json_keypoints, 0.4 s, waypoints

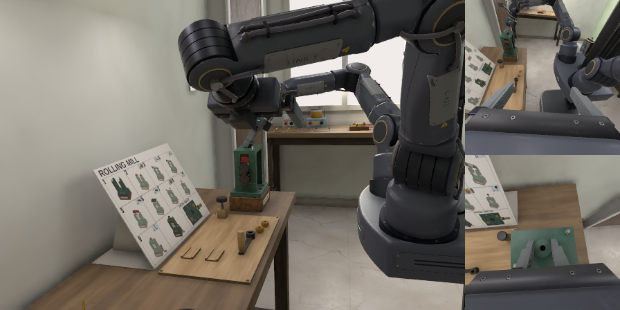R 560 -323 236, 51 -1 -86, -1 -100 0, 32. L 358 349 389, -15 -87 -47, -99 16 2, 110. Base. Camera 232 996 459, 28 -94 -19, -96 -27 -5
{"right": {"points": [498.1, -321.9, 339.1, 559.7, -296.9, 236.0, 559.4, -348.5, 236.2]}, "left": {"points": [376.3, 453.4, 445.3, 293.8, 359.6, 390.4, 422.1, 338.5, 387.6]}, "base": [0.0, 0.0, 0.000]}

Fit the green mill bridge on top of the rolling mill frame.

{"right": {"points": [497.7, -322.0, 339.4, 559.3, -289.9, 236.2, 558.9, -355.6, 236.4]}, "left": {"points": [376.4, 453.6, 445.1, 293.9, 359.7, 390.2, 422.2, 338.7, 387.4]}}
